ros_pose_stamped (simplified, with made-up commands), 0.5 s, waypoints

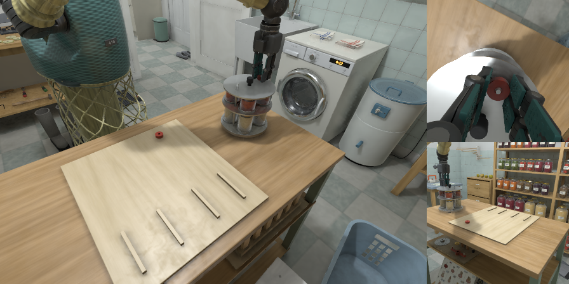R 868 153 207, 0 0 -100, 99 -14 0, 27. Base. Camera 1171 -624 565, -41 64 -65, 82 57 3
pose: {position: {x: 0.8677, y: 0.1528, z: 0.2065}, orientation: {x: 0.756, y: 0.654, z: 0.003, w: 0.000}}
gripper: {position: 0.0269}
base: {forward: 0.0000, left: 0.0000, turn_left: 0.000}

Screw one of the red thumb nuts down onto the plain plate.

pose: {position: {x: 0.8679, y: 0.1525, z: 0.2062}, orientation: {x: 0.756, y: 0.655, z: 0.003, w: 0.000}}
gripper: {position: 0.0419}
base: {forward: 0.0001, left: 0.0001, turn_left: 0.000}
